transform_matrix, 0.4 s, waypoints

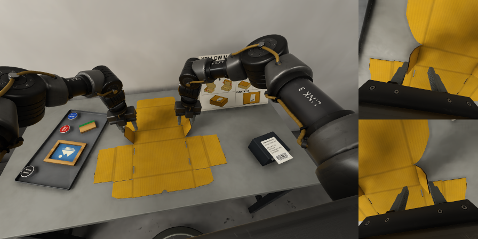R 608 -147 91, 1 7 -100, -6 -100 -7, 51. L 621 120 92, 0 -8 -100, -4 -100 8, 52. Base. Head -12 50. Camera 120 -15 710, 63 -13 -77, -20 -98 0
right matrix: 0.998 -0.056 0.007 0.608 -0.056 -0.996 0.072 -0.147 0.003 -0.073 -0.997 0.091; gripper: 0.051
left matrix: 0.999 -0.045 -0.002 0.621 -0.045 -0.996 -0.077 0.120 0.002 0.077 -0.997 0.092; gripper: 0.052
base: 0.000 0.000 0.000
head: -0.204 0.876

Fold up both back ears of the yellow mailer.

right matrix: 0.999 -0.047 0.015 0.610 -0.049 -0.937 0.346 -0.095 -0.002 -0.346 -0.938 0.074; gripper: 0.050
left matrix: 0.999 -0.049 -0.018 0.619 -0.052 -0.936 -0.349 0.069 0.001 0.349 -0.937 0.076; gripper: 0.050
